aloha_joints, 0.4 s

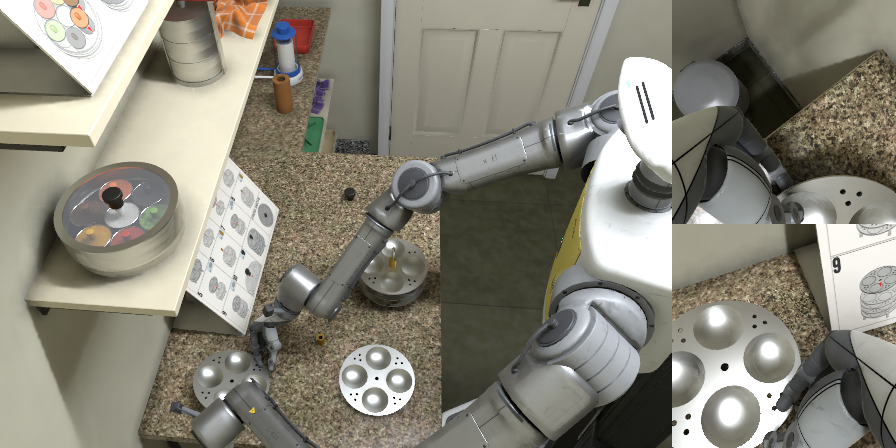R joints 70 -3 -112 44 77 -20 110, 670 206 884, -26 65 -71, 87 -17 -47, 11, tips 15 30 134, 17 68 135, 7 47 80, -11 43 71. L joints 34 47 -49 73 67 -55 127, 697 353 898, 33 -74 -59, 3 -61 79, 6, tips 16 -35 134, 17 -66 136, 7 -47 80, -11 -44 72. Torso joints 939. Base. Camera 221 687 2141, 28 -57 -77, -92 -40 -4
[0.596, 0.821, -0.851, 1.274, 1.162, -0.954, 2.225, 0.05, 0.016, -0.035, 0.134, 0.017, -0.066, 0.136, 0.007, -0.047, 0.080, -0.011, -0.044, 0.072, 1.220, -0.048, -1.957, 0.770, 1.350, -0.353, 1.923, 0.10, 0.015, 0.030, 0.134, 0.017, 0.068, 0.135, 0.007, 0.047, 0.080, -0.011, 0.043, 0.071, 0.939, 0.000, 0.000, 0.000]

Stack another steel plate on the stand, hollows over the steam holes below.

[0.599, 0.807, -0.855, 1.264, 1.151, -0.950, 2.233, 0.05, 0.016, -0.035, 0.134, 0.016, -0.067, 0.136, 0.006, -0.047, 0.080, -0.011, -0.043, 0.071, 1.219, -0.050, -1.958, 0.768, 1.352, -0.354, 1.922, 0.13, 0.015, 0.030, 0.134, 0.016, 0.074, 0.136, 0.007, 0.047, 0.079, -0.011, 0.043, 0.071, 0.938, 0.000, 0.000, 0.000]
